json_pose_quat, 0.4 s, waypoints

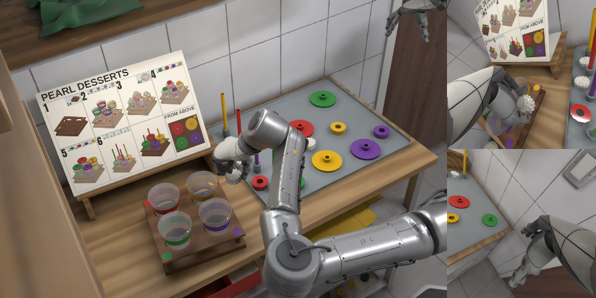R 674 -272 246, 0 0 -100, 94 34 0, 104, tips 9 -10 133, 25 112 135, 6 113 135, -11 113 131. L 582 488 161, 4 -6 -100, -77 -64 1, 27, tips 13 -19 134, 16 -77 135, 7 -48 74, -11 -44 66. Base. Camera -221 953 1112, 64 -36 -68, -55 -83 -8
{"right": {"position": [0.674, -0.272, 0.246], "rotation": [0.001, -0.573, -0.819, 0.001], "gripper": 0.104, "thumb": [0.009, -0.010, 0.133], "index": [0.025, 0.112, 0.135], "middle": [0.006, 0.113, 0.135], "ring": [-0.011, 0.113, 0.131]}, "left": {"position": [0.582, 0.488, 0.161], "rotation": [0.017, 0.906, -0.422, 0.030], "gripper": 0.027, "thumb": [0.013, -0.019, 0.134], "index": [0.016, -0.077, 0.135], "middle": [0.007, -0.048, 0.074], "ring": [-0.011, -0.044, 0.066]}, "base": [0.000, 0.000, 0.000]}

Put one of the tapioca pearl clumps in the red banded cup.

{"left": {"position": [0.639, 0.622, 0.197], "rotation": [0.013, 0.906, -0.421, 0.032], "gripper": 0.012, "thumb": [0.013, -0.023, 0.133], "index": [0.016, -0.073, 0.135], "middle": [0.007, -0.047, 0.074]}}
